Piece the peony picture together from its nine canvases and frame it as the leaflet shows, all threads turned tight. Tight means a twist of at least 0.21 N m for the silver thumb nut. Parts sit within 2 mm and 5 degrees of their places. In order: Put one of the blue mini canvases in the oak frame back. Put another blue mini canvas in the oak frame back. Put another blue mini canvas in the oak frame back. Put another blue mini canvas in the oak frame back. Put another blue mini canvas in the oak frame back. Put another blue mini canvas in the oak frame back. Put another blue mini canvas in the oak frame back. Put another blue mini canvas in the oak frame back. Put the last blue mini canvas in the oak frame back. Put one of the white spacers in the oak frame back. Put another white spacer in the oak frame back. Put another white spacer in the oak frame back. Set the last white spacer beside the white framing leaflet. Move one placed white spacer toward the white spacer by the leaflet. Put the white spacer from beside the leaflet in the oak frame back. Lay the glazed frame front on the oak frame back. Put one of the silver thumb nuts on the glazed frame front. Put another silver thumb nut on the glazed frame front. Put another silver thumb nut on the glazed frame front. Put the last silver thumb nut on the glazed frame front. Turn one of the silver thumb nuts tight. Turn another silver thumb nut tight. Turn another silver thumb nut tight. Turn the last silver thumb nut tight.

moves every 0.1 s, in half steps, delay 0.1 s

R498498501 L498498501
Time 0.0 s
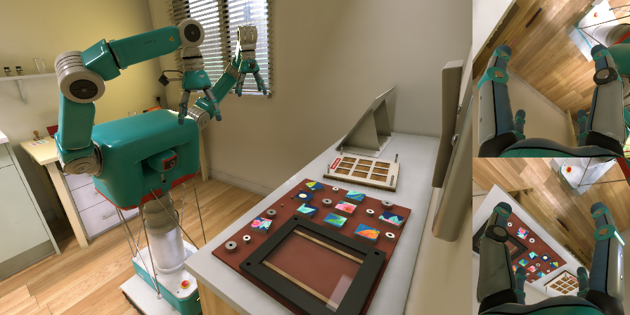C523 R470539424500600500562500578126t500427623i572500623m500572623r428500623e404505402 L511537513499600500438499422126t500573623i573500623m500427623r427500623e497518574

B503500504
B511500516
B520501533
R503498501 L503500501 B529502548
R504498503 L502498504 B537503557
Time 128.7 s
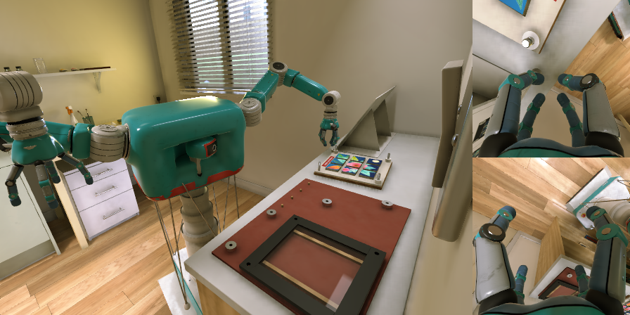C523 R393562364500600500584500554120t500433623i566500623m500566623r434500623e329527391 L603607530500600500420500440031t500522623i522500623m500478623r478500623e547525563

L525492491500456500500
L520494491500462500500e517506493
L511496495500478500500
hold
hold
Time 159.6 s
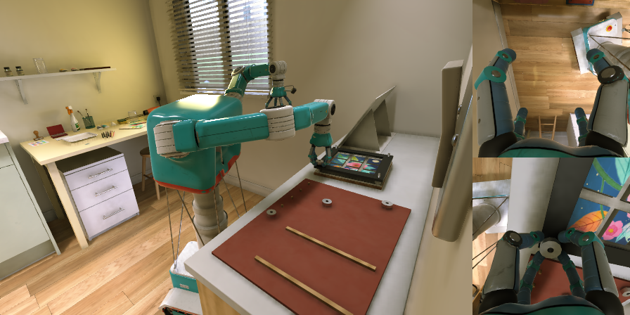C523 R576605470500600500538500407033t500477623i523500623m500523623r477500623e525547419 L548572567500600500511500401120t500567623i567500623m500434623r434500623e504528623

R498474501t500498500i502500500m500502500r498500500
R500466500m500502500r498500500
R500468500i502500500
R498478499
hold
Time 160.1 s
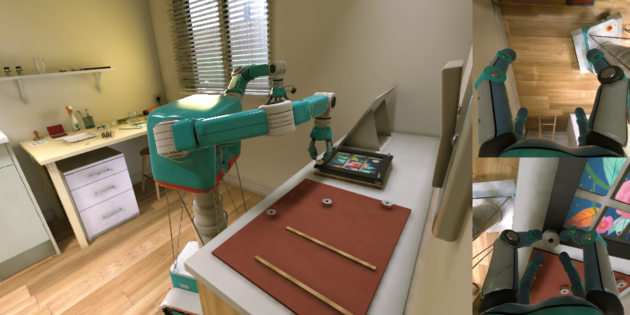C523 R576598470500600500538500407038t500474623i525500623m500526623r475500623e525544419 L548572567500600500511500401120t500567623i567500623m500434623r434500623e504528623

Rr499500500
hold
B500500499
B500500492
B500500479
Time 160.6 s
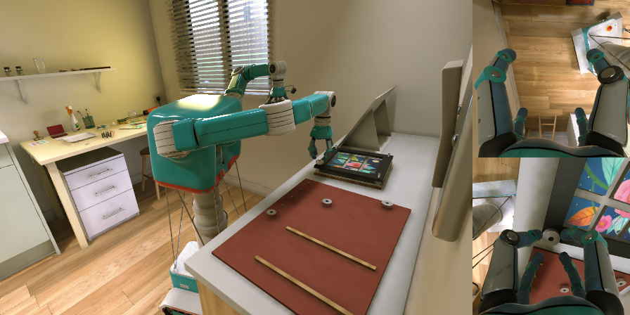C523 R576598470500600500538500407038t500474623i526500623m500526623r474500623e525544419 L549572567500600500511500401120t500567623i567500623m500434623r434500623e504528623

R498498499 B500500465
R499498498 L499496498500502500500 B500499452
B500497442
L502498498 B500496434
R498496500 B500494430
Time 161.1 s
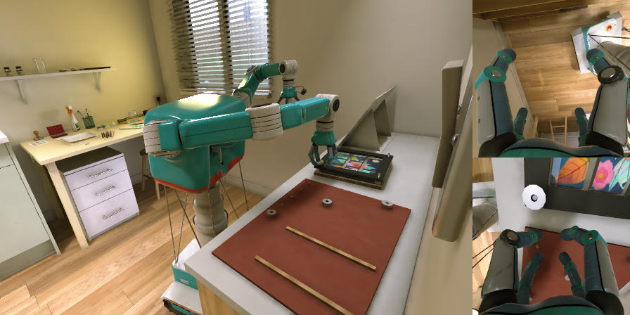C523 R572598454500600500524500403038t500474623i526500623m500526623r474500623e515544411 L559572554500600500496500400120t500567623i567500623m500434623r434500623e523528616

B500492430
B500490432
B500487440
B499485450
B499483461
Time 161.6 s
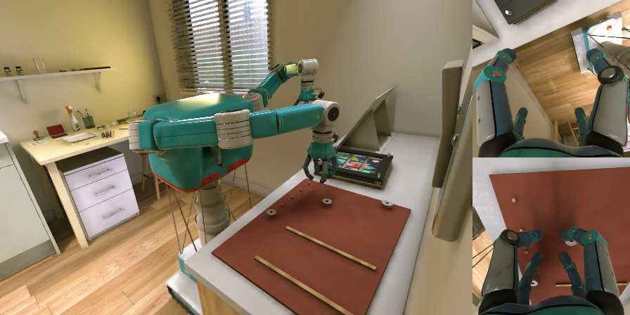C523 R560598424500600500497500400038t500474623i526500623m500526623r474500623e494544399 L575572524500600500468500405120t500567623i567500623m500434623r434500623e555528595

B499481472
L498498500 B499479486
hold
R497496505
hold
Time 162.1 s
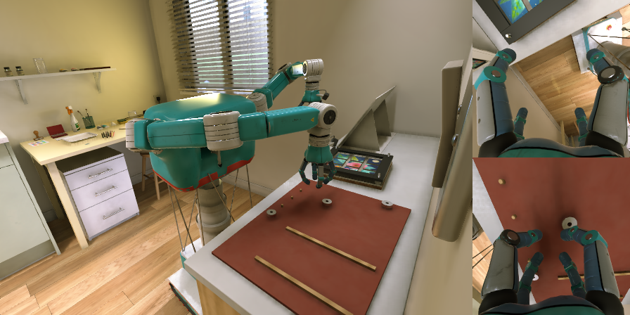C523 R556598419500600500490500400038t500474623i526500623m500526623r474500623e488544397 L577572518500600500463500407120t500567623i567500623m500434623r434500623e564528588

L500498500
L498498502
R498496502
hold
hold
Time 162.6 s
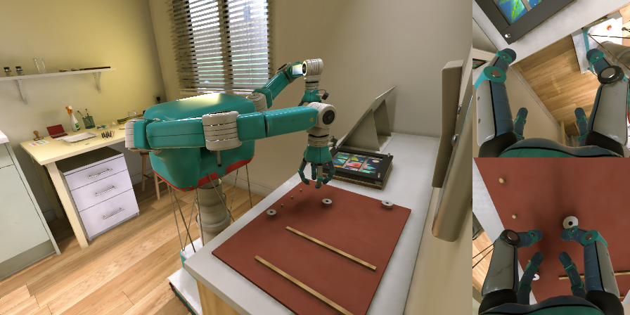C523 R556598419500600500490500401038t500474623i526500623m500526623r474500623e487544397 L577572517500600500462500407120t500567623i567500623m500434623r434500623e564528588

R498474500t500493500i506500500m500507500r494500500 L495504479500506500500t500493500i495500500m500505500r506500500 B500500500
R496446501t500485500i515500500m500515500r485500500 L492510455500514500500t500486500i489500500m500511500r512500500
R488420494t500478500i522500500m500522500r478500500 L488516429500522500500i489500500m500511500r512500500
R478406495t500474500i527500500m500527500r473500500 L487520409500528500500i489500500m500511500r511500500
R453410484t500472500i529500500m500528500r472500500 L486524396500530500500t500496500i489500500m500511500r512500500
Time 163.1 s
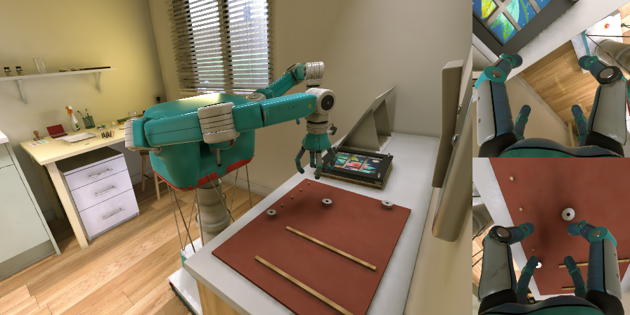C523 R554585418500600500490500401071t500457623i541500623m500541623r459500623e485539398 L575575505500600500450500413097t500554623i557500623m500444623r445500623e573529579

R427424476t500482500m500521500r479500500e445452441 L484524395500532500500t500497500i489500500m500511500r512500500
R406452466t500489499m500512499 L483524393500532498500t500496500i489500500m500511500r512500500
R395480463 L483526391498532499500t500494500i489500500m500511500r512500500e544520381
R390496460t500497500 L483526391498532500500t500492500i488500500m500512500r512500500e532522380
R386496460t500499500 L483524391500534500500t500491500i488500500m500512500r512500500
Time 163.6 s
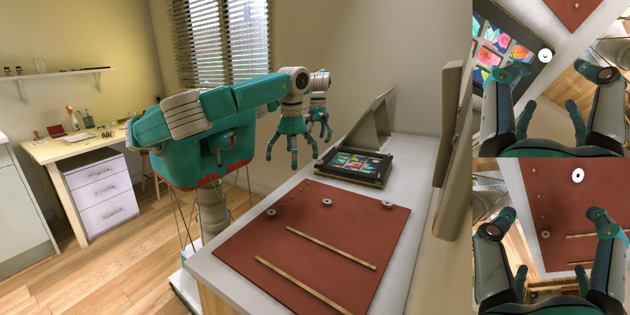C523 R534572411501600500490500401118t500434623i566500623m500566623r434500624e470529381 L572582478500600500429500430078t500549623i543500624m500457623r459500623e592535547

R386498460 L483526391500534498500t500490500i488500500m500512500r505500500
R386500460t500501500 L483526389498534498500t500488500i494500500m500506500r506500500
R388500460 L483526391498534500500t500488500i495500500m500505500r504500500
R388498460 L485526391498534500500t500497499i494500498m500506498r507500498
R388498460e384496475 L486526392500532498500t500490496i481500493m500519493r518500493
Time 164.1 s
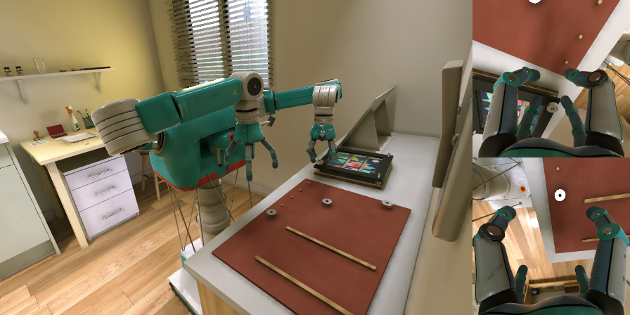C523 R500572399501600500490500401120t500433623i566500623m500566623r434500624e442529364 L568591445499600501409500459047t500531623i529500624m500471623r471500623e593543514

R388498460e375498483 L484528395500532498500t500498499i497500499m500503499r502500499
R390496459 L486532403498530498500t500490498i490500497m500510497r510500497
R391496461 L489538416498526498500t500502502i509500503m500491503r491500503
R389498462 L492540444498518500500t500501502r493500503
R391498461 L495534470498510500500
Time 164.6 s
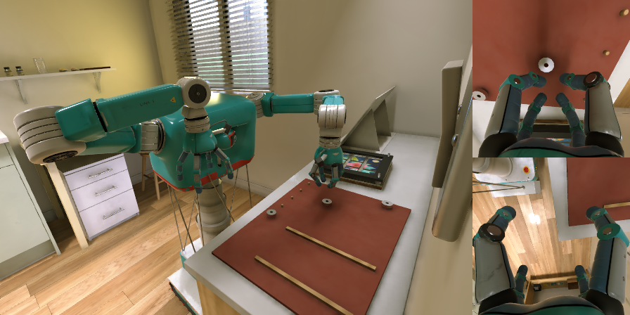C523 R470572388500600500490500400120t500433623i566500623m500566623r434500624e408529361 L564600418500600501401500485033t500526622i521500621m500479621r479500621e584549488

R391496461 L500518490
R391496461 L500504498
R395498462
R404498466
R426498474
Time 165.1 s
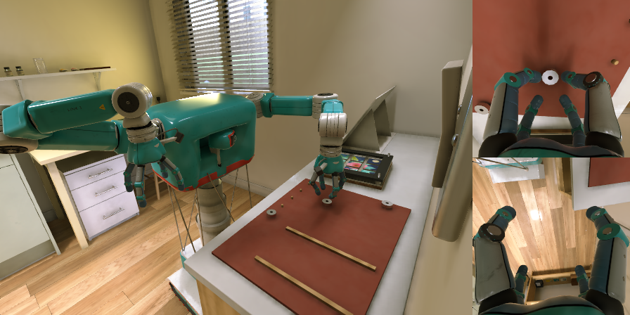C523 R443572379500600500490500400120t500433623i566500623m500566623r434500624e372529377 L564604416500600500401500488041t500528623i527500623m500473623r473500623e581552485

R451498482
R475498491
R491496498
hold
hold
L500508502500512500500
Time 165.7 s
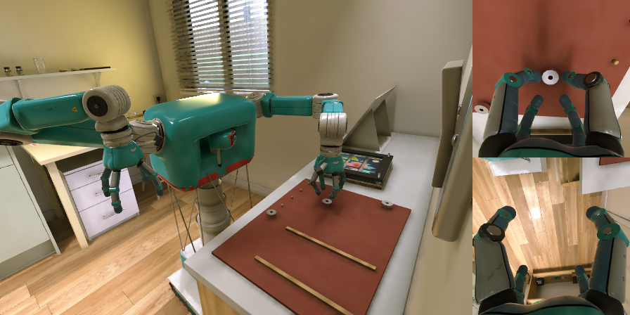C523 R431572374500600500490500400120t500433623i566500623m500566623r434500624e361528388 L564604416500600500401500488041t500528623i527500623m500473623r473500623e582552485

L502522502500522500500
L502532502500522500500
L500534500500514498500t500495500i497500500m500503500r505500500
R498498500 L498530500500508500500t500489500i490500500m500510500
L498520500t500495500r506500500
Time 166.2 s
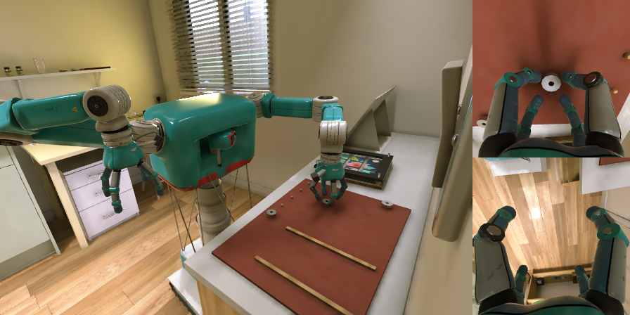C523 R431572374500600500490500400120t500433623i566500623m500566623r434500624e361528388 L565611416500600500400500502040t500527623i527500623m500473623r474500623e582556485

L500510502t500494500i495500500m500505500r506500500
Li496500500m500504500r506500500
Lt500496498i496500498m500504498r504500498
Lt500493497i490500496m500510496r508500496
Lt500492496i489500495m500511495r509500495
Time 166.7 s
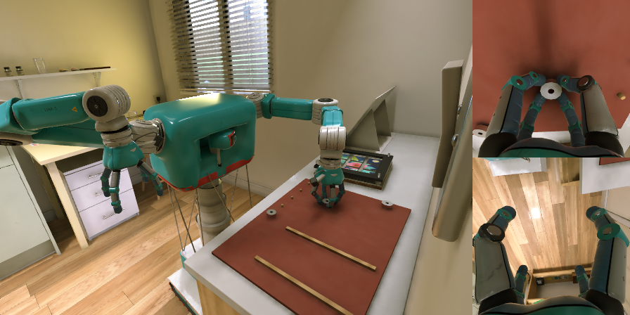C523 R431572374500600500490500400120t500433623i566500623m500566623r434500624e361528388 L565614416500600500400500504025t500519624i519500623m500481623r481500624e582557485

Li489500495m500511495r509500495
L498492500
L498474500
L503452503
L518430514
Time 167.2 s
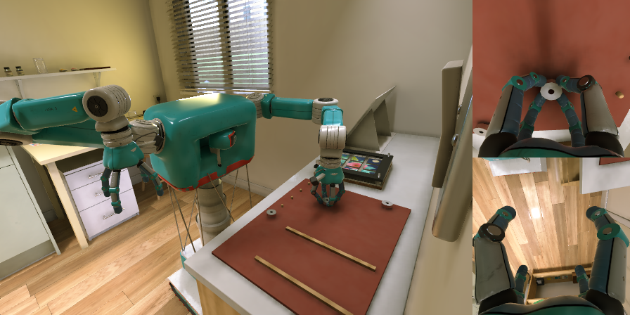C523 R431572374500600500490500400120t500433623i566500623m500566623r434500624e361528388 L565612416500600500400500503023t500518623i518500623m500482623r481500622e582556485

L535422529
L560440548500502498500
L578464562500504500500
L587482568500504500500
L588492570
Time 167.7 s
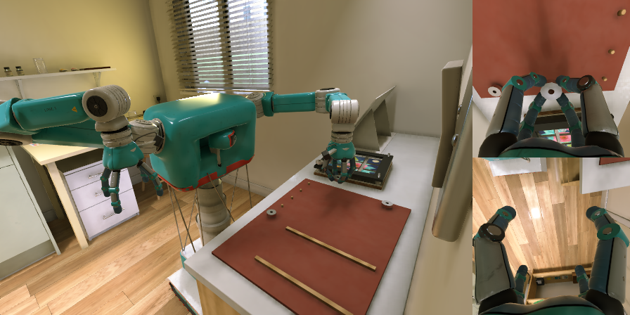C523 R431572374500600500490500400120t500433623i566500623m500566623r434500624e361528388 L577597425500600500400500505023t500518623i518500623m500482623r481500622e588548496

L588498570502502500500
L588498570500504500500
L588498570500504500500r508499497
L588498572
L588498572502502500500
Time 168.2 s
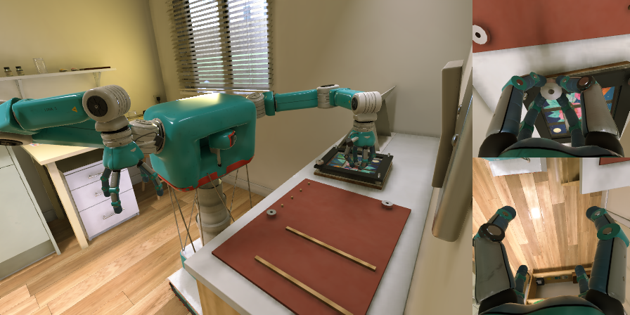C523 R431572374500600500490500401120t500433623i566500623m500566623r434500624e361528388 L602596444500600500400500508023t500518623i518500623m500482623r481500622e594548516

L590496570500504500500
L590496570500504498500
L588498570e502494534
L588498570502502500500e498494527
L588498570500504500500
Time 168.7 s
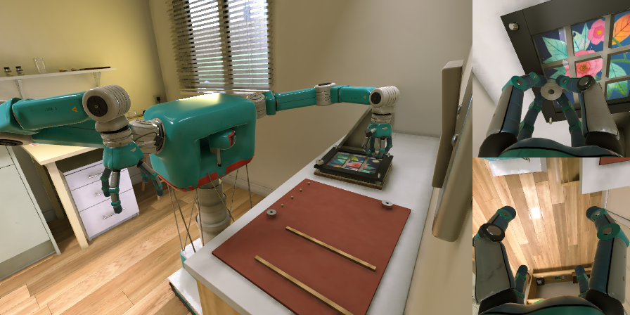C523 R431572374500600500490500401120t500433623i566500623m500566623r434500624e361528388 L626597464500600500401500511023t500518623i518500623m500482623r481500622e596548529

L581502566
L573504559500502498500
L555510543t500492496i489499495m501511495r509499497
L535514529502502498500i490499495m501511495r508499497
L516508515
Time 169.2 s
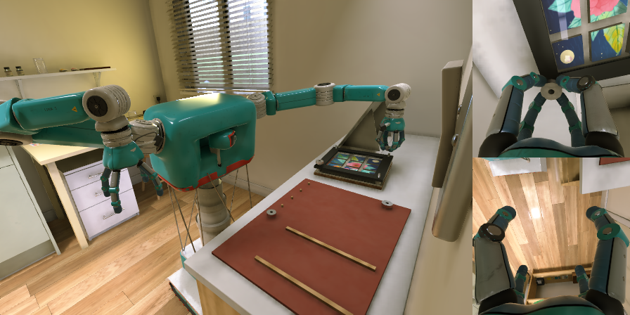C523 R431572374500600500490500401120t500433623i566500623m500566623r434500624e361528388 L647598480500600499401500513023t500518623i518500623m500482623r481500622e596549530

L503500503500500500500
hold
hold
hold
hold
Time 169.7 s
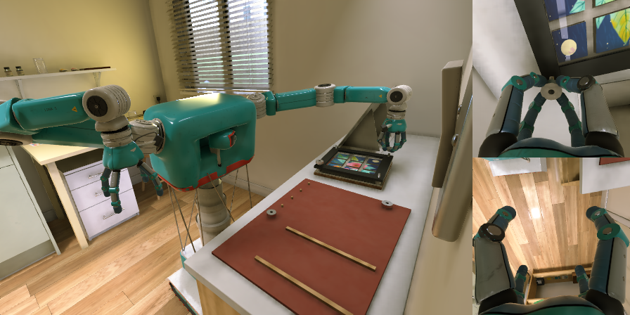C523 R431572374500600500490500401120t500433623i566500623m500566623r434500624e361528388 L650600482500600500401500513023t500518623i518500622m500482623r481500623e596549530

L498506500
L498514500
L498514502i490499496m501511495r508499497
L498510500i490499496m501511495r508499497
L498506500i490499496m501511495r508499497
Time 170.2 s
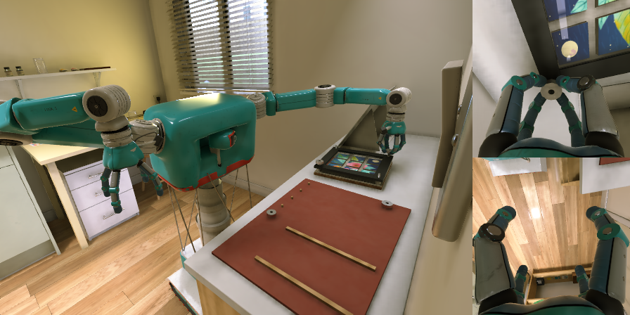C523 R431572374500600500490500401120t500433623i566500623m500566623r434500624e361528388 L649602482500600500401500514023t500518623i518500622m500482623r481500623e596550530

Li490499496m501511495r508499497
Li490499496m501511495r508499497
Li490498496m501511495r508498497
Li490498496m501511495r508498497
L500498500i490498495m501511495r508498497
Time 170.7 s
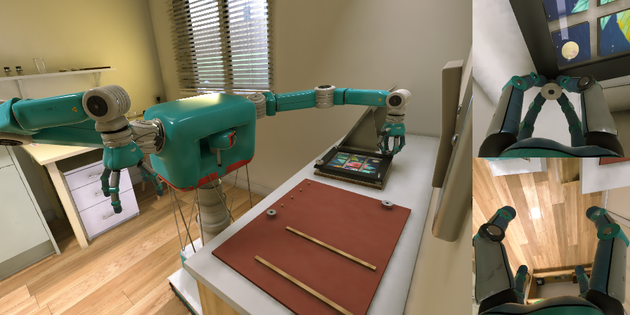C523 R431572374500600500490500401120t500433623i566500623m500566623r434500624e361528388 L649603482501600500401501513023t500518623i518500623m500482623r481500623e596551530

L500502500t500494497i492499496m501509496r506499497
Lt500498499i497500499m500503499r502500499
L498502502t500501500i501500500m500499500r499500500
L498498500t500502500i502500500m500498500r498500500
Lt500503500i503500500m500497500r497500500
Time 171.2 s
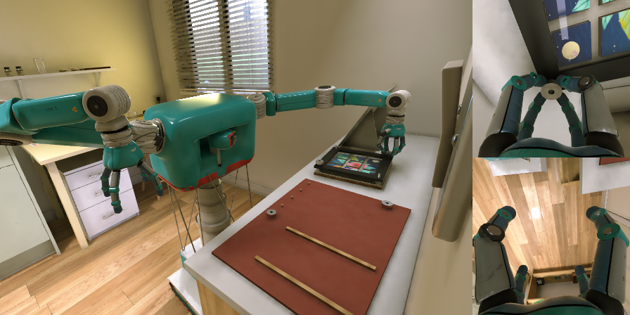C523 R431572374500600500490500401120t500433623i566500623m500566623r434500624e361528388 L649604482500600500401500513024t500519623i518500623m500481623r480500623e596551530

L500494500t500504500i504500500m500496500r496500500
L498488500t500505500i505500500m500495500r495500500
L491472498i505500500
L479460490t500504500i504500500m500496500r497500500
L448468471500498500500r498500500
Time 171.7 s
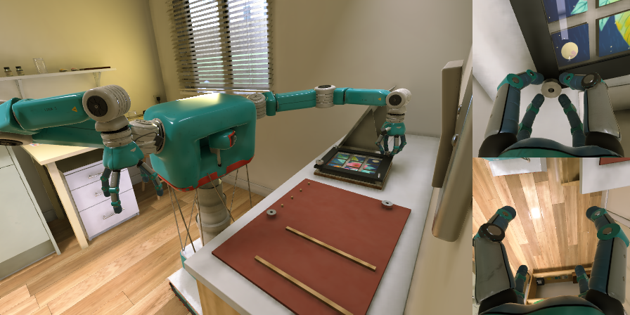C523 R431572374500600500490500401120t500433623i566500623m500566623r434500624e361528388 L649602481500600500401500513036t500525623i524500623m500475623r475500623e596550531

L418484453500494500500
L399492443498494500500
L394496440498494500500i501500500
L394496440500494502500
L394496438500494502500
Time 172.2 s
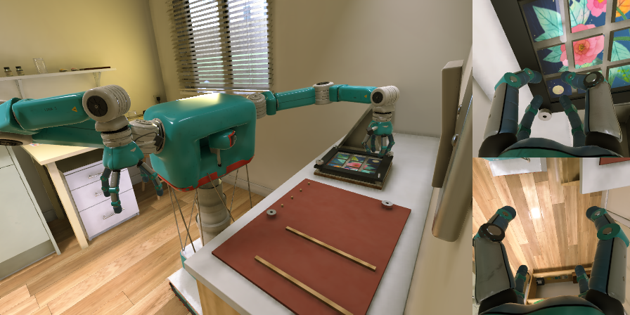C523 R431572374500600500490500401120t500433623i566500623m500566623r434500624e361528388 L630597470501600499401501510041t500527623i526500623m500473623r473500623e596548534

L392496438500494500500e500494465
L392498438500494500500e499494457
L394498440498494502500
L394498440498494502500
L394496440500492500500
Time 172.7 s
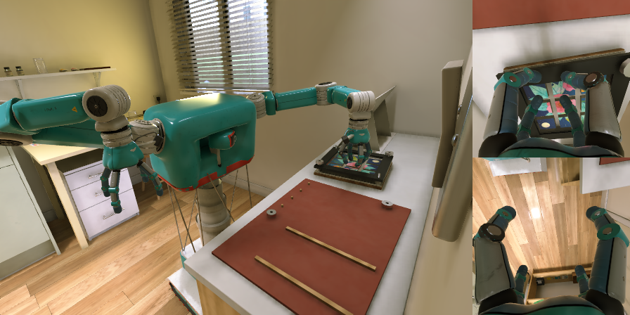C523 R431572374500600500490500401120t500433623i566500623m500566623r434500624e361528388 L597598452501600500400501504041t500527623i527500623m500473623r473500623e595547523

L394496440500492500500
L392498440500494502500
L394498440500494502500
L392496438498494500500
L392496438498494500500
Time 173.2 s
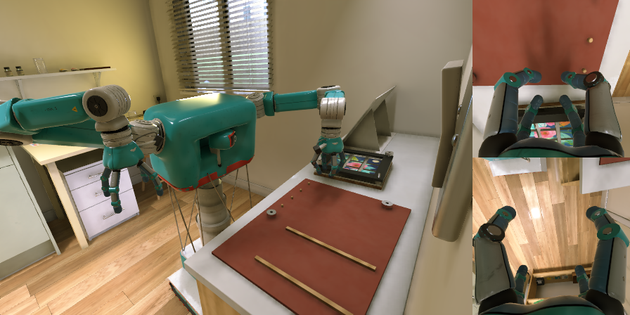C523 R431572374500600500490500401120t500433623i566500623m500566623r434500624e361528388 L568598435500600500400500497041t500527623i527500623m500473623r473500623e591548503

L394498440500494500500
L395498442500494500500e444490414
L395498442498494500500
L395500442498494500500
L399508443500496500500
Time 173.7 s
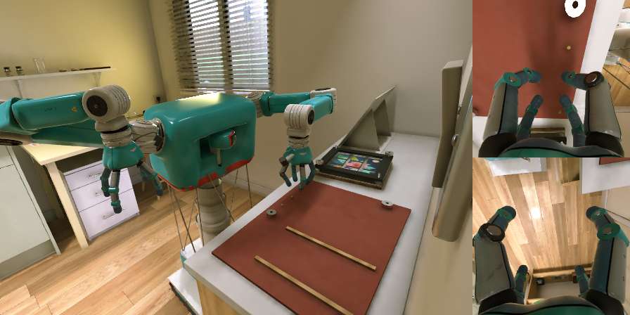C523 R431572374500600500490500401120t500433623i566500623m500566623r434500624e361527388 L539597418500600500400500491041t500527623i527500623m500473623r473500623e576547479

L410516449500496500500
L437524465498496500500
L465528481
L484520493
hold
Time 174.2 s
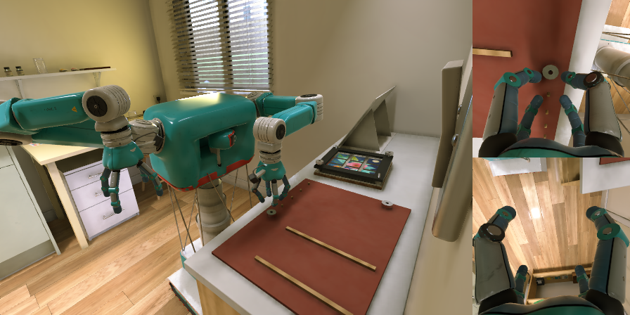C523 R431572374500600500490500401120t500433623i566500623m500566623r434500624e361527388 L519602406500600500401500488041t500527623i527500623m500473623r473500623e560549465

hold
hold
L504508499500506500500
L505522497500512500500
L503532497500512500500
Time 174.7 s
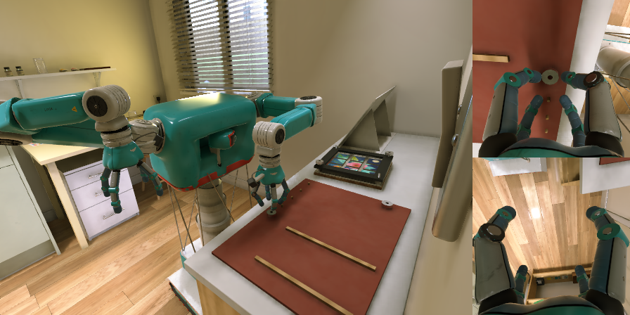C523 R431572374500600500490500401120t500433623i566500623m500566623r434500624e361527388 L519606406500600500400500491041t500527623i527500623m500473623r473500623e560550464

L502534500500508500500t500497500i497500500m500504500r504500500
L500530502t500490500i490500500m500510500r510500500
L500520502t500497499i496500499m500505499r505500499
L498510500t500499500i499500500m500502500r502500500
L498502500t500500501i496500500m500504500r504500500
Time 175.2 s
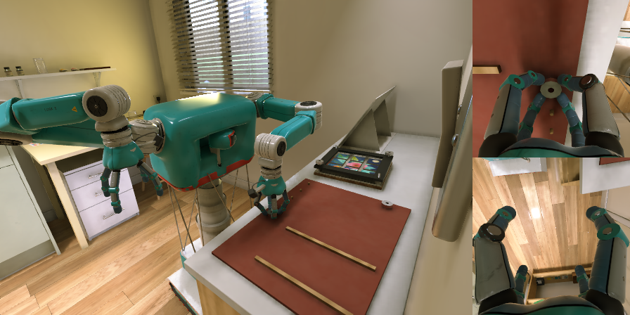C523 R431572374500600500490500401120t500433623i566500623m500566623r434500624e361527388 L519614405500600500400500496029t500522622i522500622m500479623r479500623e560555464

Lt500496500i495500499m500505499r505500499
Lt500491497i488500496m500512495r512500495
Lt500489494i484500492m500516492r516500492
Lt500490495
L500492502m500514493r514500493
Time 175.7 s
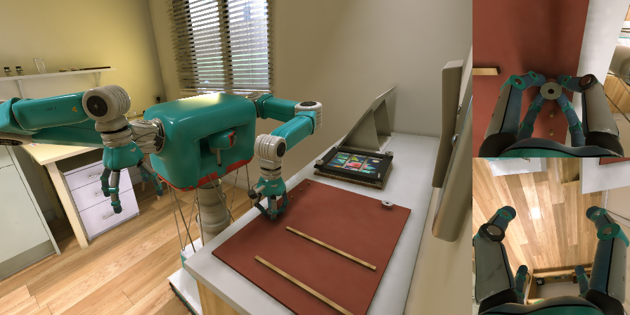C523 R431572374500600500490500401120t500433623i566500623m500566623r434500624e361527388 L519614405500600500400500496025t500520623i520500623m500481622r481500622e560556464

L500472502
L501450504
L515428521
L534420541
L554440566502498500500
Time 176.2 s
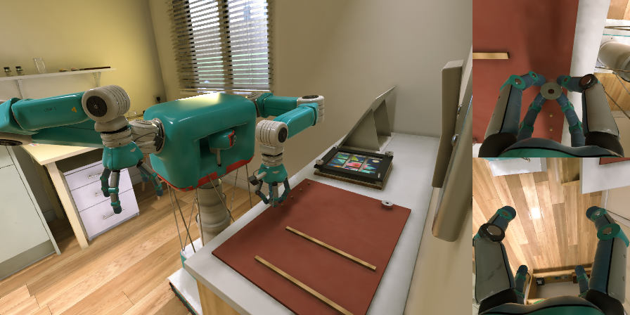C523 R431572374500600500490500401120t500433623i566500623m500566623r434500624e361527388 L522602408500600500400500496025t500520622i520500622m500482622r482500622e562550466

L566468583
L572486590500498500500
L574494592
L575498594502498500500
L575498594502498502500
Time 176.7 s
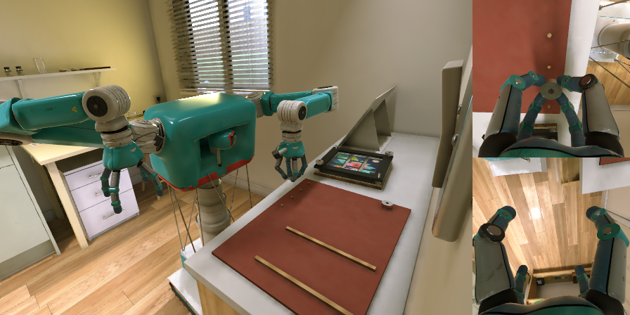C523 R431572374500600500490500401120t500433623i566500623m500566623r434500624e361527388 L541596432500600499400500494025t500520622i520500622m500482622r482500622e582546486

L574498592
L574498592500498500500
L572498592
L574496592502498500500
L574496592502498500500
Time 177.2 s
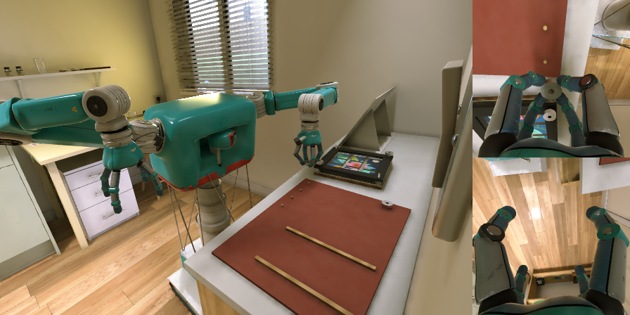C523 R431572374500600500490500401120t500433623i566500623m500566623r434500624e361527388 L561596457500600500400500492025t500520622i520500622m500482622r482500622e594546517

L574498592500498500500
L575498594500498500500
L575496594502498500500e472472613
L574498592502498500500
L574498592
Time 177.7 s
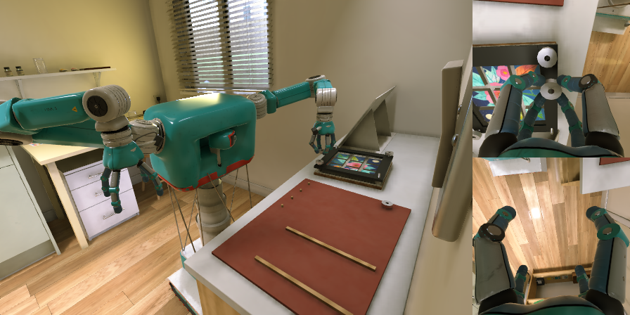C523 R431572374500600500490500401120t500433623i566500623m500566623r434500624e361528388 L582596483500600500400500490025t500520622i520500622m500482622r482500622e592542551

L574498592500498500500
L574498592500496498500
L571500588
L563504580
L549512561
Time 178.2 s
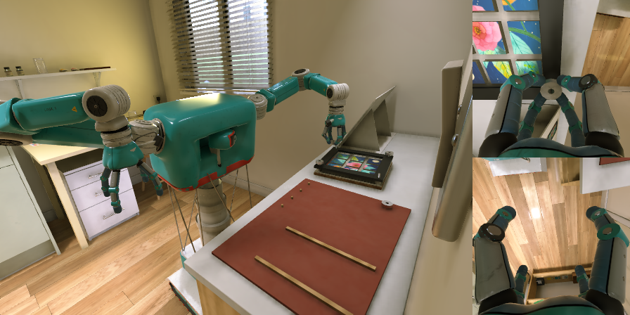C523 R431572374500600500490500401120t500433623i566500623m500566623r434500624e361528388 L600597505500600500401500488025t500520622i520500622m500482622r482500622e580535574

L532516540502498500500m501513494r513500494
L515508519
hold
hold
hold
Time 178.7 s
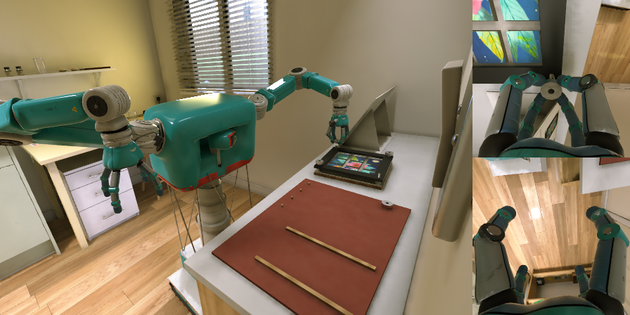C523 R431572374500600500490500401120t500433623i566500623m500566623r434500624e361528388 L608599515500600501401500487025t500520622i520500622m500482622r482500622e576533578

L498508498
L495516497
L496518499i484500492m501513494
L498514500m501513494
L498508500m501513494
